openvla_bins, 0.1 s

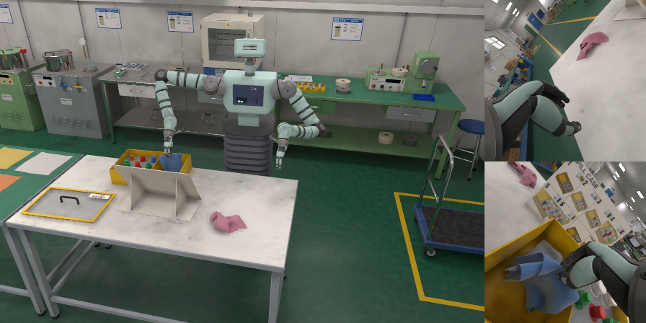R -441 -39 2240, 0 86 50, -17 50 -85, 0, tips 12 35 103, 18 47 104, 2 48 104. L 207 22 2077, -1 86 50, 17 -49 85, 40, tips 12 -13 104, 18 -66 105, 3 -66 105. Base. Camera 1232, 1 -87 -50

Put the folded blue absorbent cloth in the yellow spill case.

127 133 125 128 128 128 0 128 128 128 128 128 128 128 128 128 128 128 128 128 128 128 127 128 128 128 128 128 128 128 128 128 128 128 128
